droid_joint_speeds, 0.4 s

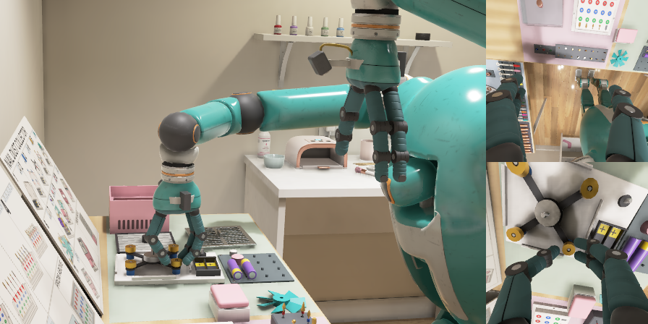R joints 95 44 -66 83 82 -91 -136, 558 -102 46, 1 -1 -100, -97 -25 -1, 21, tips 0 -20 145, 12 18 146, -12 19 146. L joints 115 94 -56 114 -60 111 -35, 383 302 318, 0 0 -100, 0 -100 0, 126, tips 0 75 145, 12 -74 147, -12 -74 147. Torso joints 420. Base. Camera 746 1070 481, -25 -95 -21, -97 25 4

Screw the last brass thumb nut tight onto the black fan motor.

[0.00, 0.00, -0.01, 0.00, 0.00, 0.02, -0.75, 0.83, 0.000, 0.000, 0.000, 0.000, 0.000, 0.000, 0.000, 0.000, 0.000, 0.00, 0.00, 0.00, 0.00, 0.00, 0.00, 0.00, 0.00, 0.000, 0.000, 0.000, 0.000, 0.000, 0.000, 0.000, 0.000, 0.000, 0.000, 0.000, 0.000, 0.000]
